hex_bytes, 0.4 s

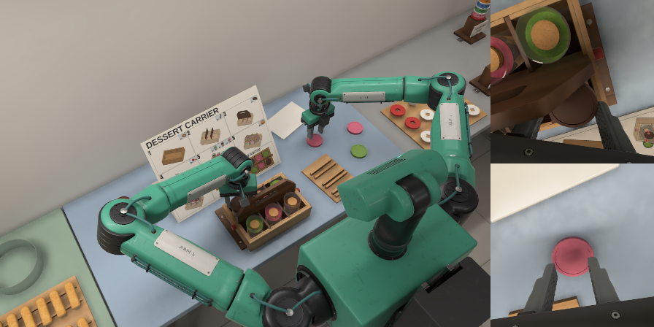R 216 1232 1049, 0 100 -1, 84 0 54, 38. L -54 1188 732, 1 100 1, -100 1 -7, 58. Base. Camera 1280, -2 80 60, 100 3 0

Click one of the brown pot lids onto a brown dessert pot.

7F97FF7FB800800800A7B8027F374E800800800906800800800
